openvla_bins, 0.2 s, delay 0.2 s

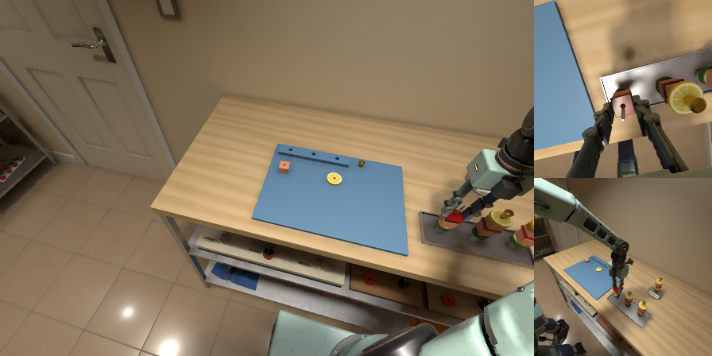R 477 83 641, 0 62 78, 97 20 -16, 35. Base. Camera 660, 0 -63 -78

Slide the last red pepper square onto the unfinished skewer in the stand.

128 128 128 128 128 128 61 128 128 128
